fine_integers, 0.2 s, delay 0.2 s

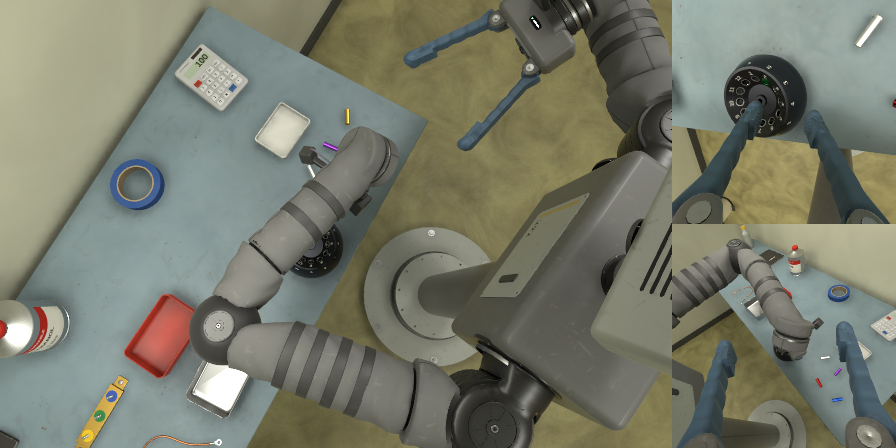R 341 -59 433, 33 80 -50, 91 -40 -5, 124. L 402 121 84, 6 36 -93, -10 -93 -36, 54. Camera 290 233 1021, 10 -12 -99, -79 -61 0
34149,-5875,43294,-19504,-12343,-10888,12400,40157,12112,8419,-27692,1550,-554,5409

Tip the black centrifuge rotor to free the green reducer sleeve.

34140,-5866,43304,-19488,-12340,-10900,12400,39826,12192,8302,-27255,1303,-306,5409
